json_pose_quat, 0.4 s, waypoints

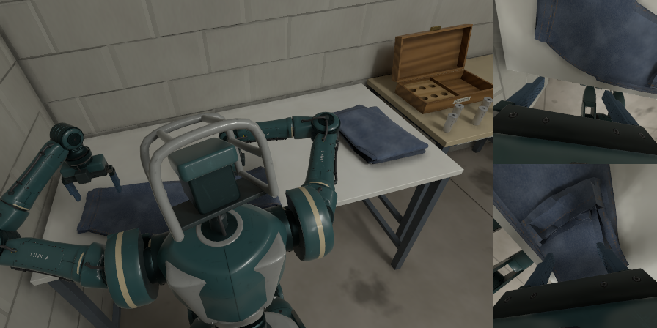R 409 -90 889, 1 1 -100, 97 -25 1, 80. L 351 336 1020, -4 0 -100, 0 -100 0, 110. Base. Camera -371 0 1673, 73 -13 -67, -24 -97 -7
{"right": {"position": [0.409, -0.090, 0.889], "rotation": [0.000, 0.791, 0.612, 0.005], "gripper": 0.080}, "left": {"position": [0.351, 0.336, 1.020], "rotation": [0.002, -1.000, -0.002, 0.022], "gripper": 0.110}, "base": [0.000, 0.000, 0.000]}

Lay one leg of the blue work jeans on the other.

{"right": {"position": [0.410, -0.104, 0.866], "rotation": [-0.001, 0.730, 0.684, 0.006]}}
